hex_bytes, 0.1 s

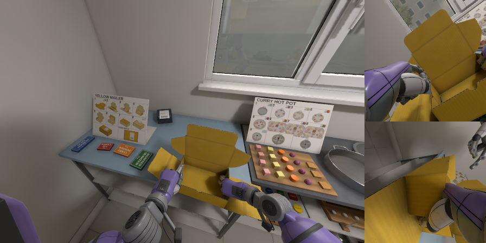R 211 591 287, 12 72 69, -98 0 18, 0, tips 16 39 124, 21 51 126, 5 51 125, -13 50 122. L -27 489 249, 14 87 48, -24 50 -83, 0, tips 33 -80 94, 29 -112 120, 5 -40 68, -10 -37 61. Base. Camera 1395, 0 60 80, 100 0 0

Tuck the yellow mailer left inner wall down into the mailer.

800800800800800800FFF8008008008008008008008008008008008008517D080982583B840FFF800800800800800800800800800800800800800800800
